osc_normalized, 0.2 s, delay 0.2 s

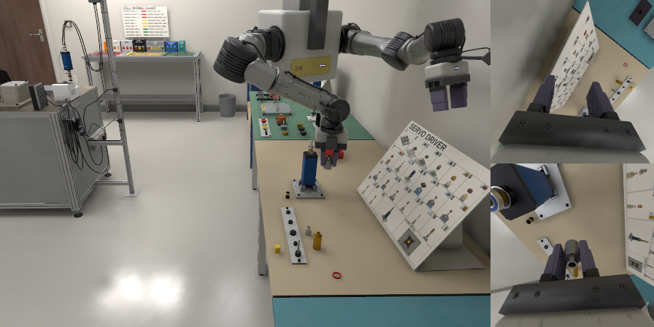R 455 -218 161, 1 0 -100, 64 77 0, 26. L 712 -75 388, 36 -3 -93, -13 -99 -2, 55. Base. Camera 1199 -976 633, -78 47 -42, 51 86 0

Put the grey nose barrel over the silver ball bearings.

[-0.072, 0.013, 0.088, -0.002, -0.005, 0.464, 1.00, 0.000, 0.000, 0.000, 0.000, 0.000, 0.000, -0.17, 0.000, 0.000, 0.000]
